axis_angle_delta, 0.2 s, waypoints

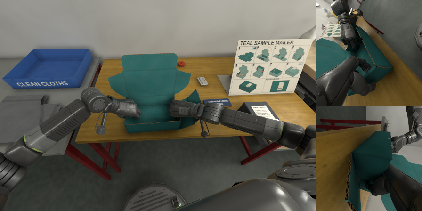R 473 -238 35, 80 -12 -59, 14 99 0, 0, tips 12 40 124, 24 52 126, 7 51 124, -10 43 56, -22 42 51. L 476 -7 39, 36 2 -93, 17 98 9, 35, tips 16 -24 123, 23 -76 125, 6 -73 125, -10 -40 64, -22 -39 57. Base. Head -17 48. Camera 95 -25 572, 59 -20 -78, -30 -95 2

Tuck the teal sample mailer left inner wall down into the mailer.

right position: -0.2 -0.1 -1.0; rotation: -0.56 0.54 0.63 0.5; thumb: 0.8 3.6 -2.0; index: -0.6 -2.1 -1.1; middle: -0.3 -1.5 -0.9; ring: 0.0 0.0 0.0; little: 0.1 0.0 0.0
left position: 0.0 0.3 0.0; rotation: -0.86 0.51 0.02 0.2; gripper: 2.9; thumb: 0.0 -0.2 0.0; index: 0.0 0.4 0.0; middle: 0.0 0.4 -0.1; ring: 0.0 0.0 -0.1; little: 0.0 0.0 0.0
base: 0.0 0.0 0.0
head: 0.1 0.0
